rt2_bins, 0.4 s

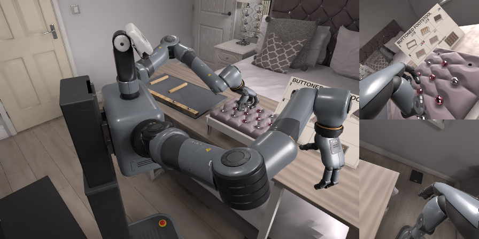R 514 -393 244, 2 45 -89, 0 -89 -45, 96, tips 17 -13 122, 29 102 125, 6 107 124, -18 107 121. L 581 34 184, 2 0 -100, -99 -14 -2, 15, tips 18 -24 108, 26 -68 109, 6 -44 75, -13 -40 66. Base. Camera -55 -713 767, 31 77 -56, 92 -38 -2

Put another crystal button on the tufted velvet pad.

0 128 128 128 128 128 128 0 128 128 128 128 128 128 128 128 128 128 128 128 106 201 126 127 129 168 214 128 128 128 128 128 128 128 128 128 128 128 128 128 128 128
